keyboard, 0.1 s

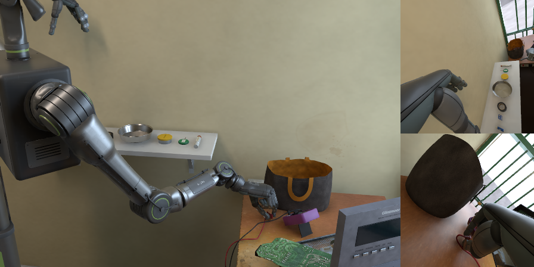R 262 869 1327, 36 91 -20, 93 -37 0, 0, tips 13 45 147, 19 69 149, 8 53 81, -11 49 72, -26 47 65. L -510 228 1634, 0 100 0, -80 0 -60, 114, tips 18 13 147, 25 -124 148, 5 -124 149, -15 -125 145, -33 -123 122. Camera 889, 0 38 93, 100 0 0

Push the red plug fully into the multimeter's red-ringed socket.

R> thumb 2 0 -1 ring 0 0 2 little 0 0 2
